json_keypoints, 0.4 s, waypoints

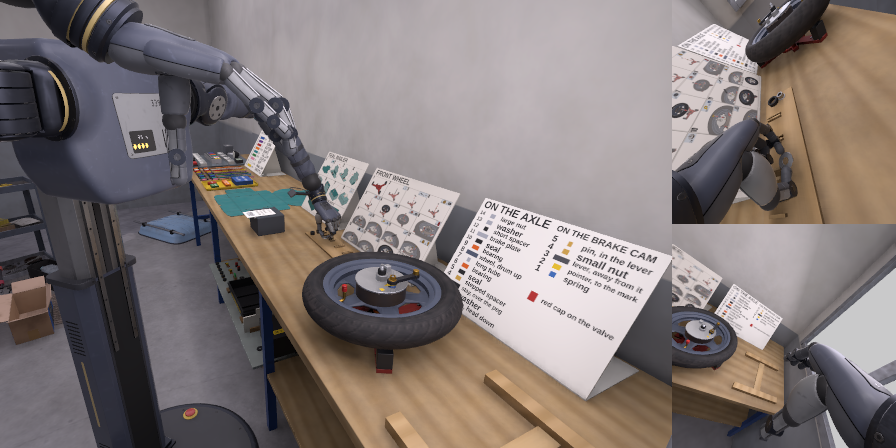R 470 -240 459, 21 14 -97, 79 55 26, 96, tips 15 -11 124, 21 103 125, 4 105 126, -13 105 122, -28 103 103. L 273 593 25, 2 -1 -100, -85 53 -3, 11, tips 17 -28 107, 18 -64 108, 6 -44 65, -9 -41 58, -21 -40 53. Base. Camera 694 -568 523, -29 89 -34, 95 32 2
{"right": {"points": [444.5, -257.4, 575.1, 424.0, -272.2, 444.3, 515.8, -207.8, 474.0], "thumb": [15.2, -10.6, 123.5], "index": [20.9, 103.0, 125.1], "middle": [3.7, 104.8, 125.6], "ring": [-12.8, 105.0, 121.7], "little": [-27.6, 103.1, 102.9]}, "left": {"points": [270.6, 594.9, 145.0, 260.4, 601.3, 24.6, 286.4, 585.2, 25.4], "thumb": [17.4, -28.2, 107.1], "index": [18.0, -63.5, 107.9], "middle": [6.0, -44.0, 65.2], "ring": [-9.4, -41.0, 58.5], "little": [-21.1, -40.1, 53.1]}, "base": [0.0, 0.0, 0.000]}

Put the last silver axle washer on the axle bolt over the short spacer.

{"right": {"points": [443.8, -258.7, 575.6, 423.3, -273.4, 444.8, 515.1, -209.0, 474.6], "thumb": [15.2, -10.9, 123.2], "index": [21.2, 104.2, 124.7], "middle": [4.5, 104.8, 125.6], "ring": [-12.7, 105.9, 121.7], "little": [-27.4, 102.8, 103.1]}, "left": {"points": [297.7, 522.2, 196.3, 289.2, 527.5, 75.9, 312.5, 512.8, 76.8], "thumb": [17.4, -29.2, 106.1], "index": [18.7, -59.4, 106.2], "middle": [6.0, -44.4, 67.1], "ring": [-10.1, -41.5, 59.8], "little": [-20.6, -40.0, 53.4]}, "base": [0.0, 0.1, 0.001]}
